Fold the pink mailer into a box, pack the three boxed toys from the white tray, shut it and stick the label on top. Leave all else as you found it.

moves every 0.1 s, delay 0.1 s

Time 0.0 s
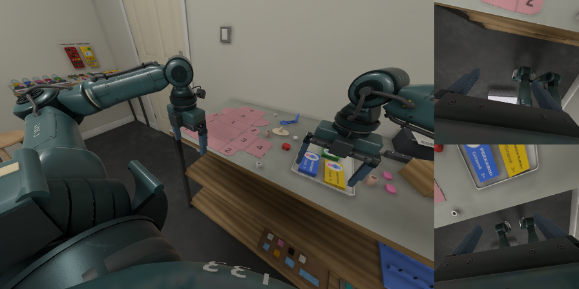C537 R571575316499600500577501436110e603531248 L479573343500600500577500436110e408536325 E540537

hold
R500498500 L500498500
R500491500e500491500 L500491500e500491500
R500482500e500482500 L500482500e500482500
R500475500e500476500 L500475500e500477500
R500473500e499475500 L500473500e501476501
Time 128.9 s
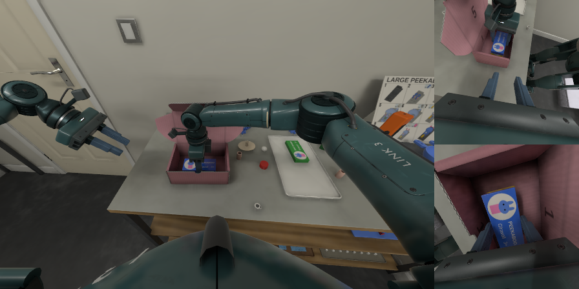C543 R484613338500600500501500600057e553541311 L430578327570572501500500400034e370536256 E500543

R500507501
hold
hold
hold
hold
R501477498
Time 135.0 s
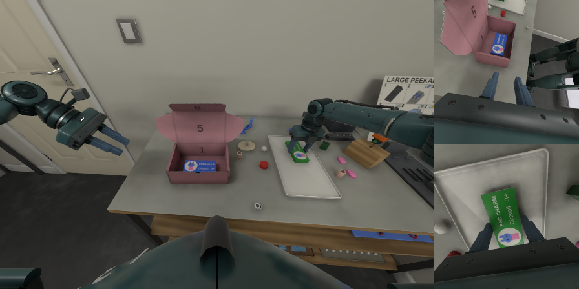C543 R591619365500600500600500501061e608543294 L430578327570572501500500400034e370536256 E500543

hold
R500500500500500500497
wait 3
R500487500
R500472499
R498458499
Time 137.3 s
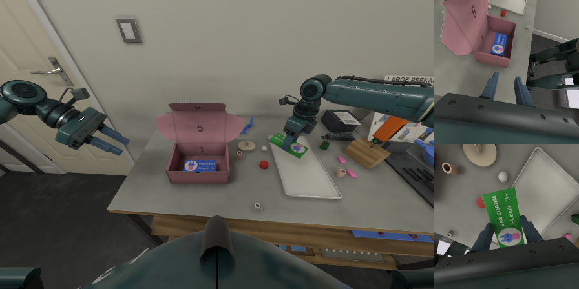C543 R567595349500600500569500573057e613531289 L430577327570572500500500400034e370536256 E500543

R480501489500482500500
R479500489500481500500
R479500489500481500500
R479500490500481500500
R479500491500481500500e493497506
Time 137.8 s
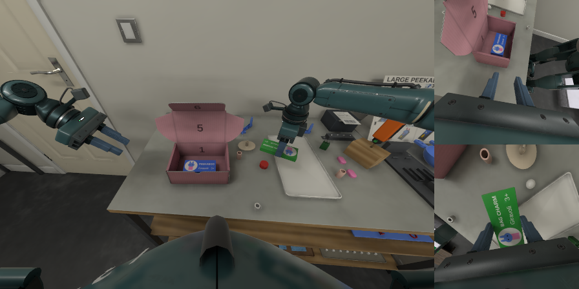C543 R556596343500600500540500592057e610531291 L430577327570572501500500400034e370536256 E500543

R479500491499481500500e491495507
R479500492499481500500
R478500493500482500500
R472500492500486501500
R464500491500490501500
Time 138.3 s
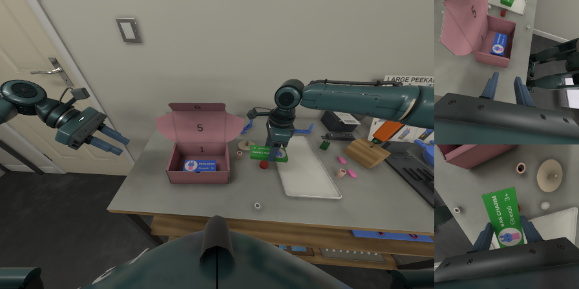C543 R545596339500600500507500600057e605530295 L430577327570572500500500400034e370536256 E500543

R455499491500495500500
R449499493e464495521
R446500496500500500500
R446500499
R446500501
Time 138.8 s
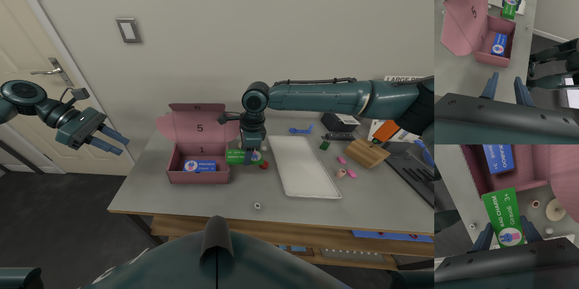C543 R519596335500600500500500600057e586530306 L430577327570572501500500400034e370536256 E500543

R445499502
R447499502e452499510
R450499502
R457499502
R466500501
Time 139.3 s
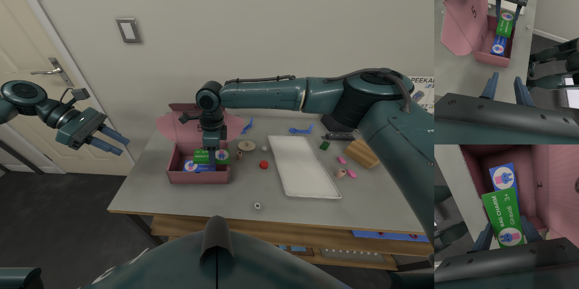C543 R492595336500600499500501600057e561531311 L430577327570572501500500400034e370536256 E500543

R481500501
R493500500
hold
hold
R500514503
